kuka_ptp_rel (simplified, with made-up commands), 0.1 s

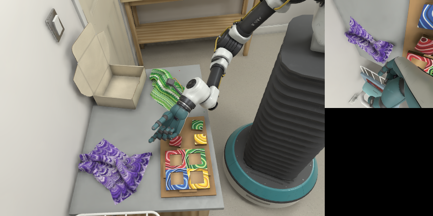R joints -9 33 100 -18 -30 -134, 507 -472 957, 93 -22 28, 24 -22 -95, 35, tips 15 12 125, 15 81 126, 6 44 75, -10 40 66, -22 39 59. Torso joints 375. Base. Camera 820 -206 1602, -51 -35 -78, -44 89 -11

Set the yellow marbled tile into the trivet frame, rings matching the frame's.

PTP_REL {A1 0.63, A2 0.35, A3 2.27, A4 4.90, A5 -4.72, A6 -1.13}
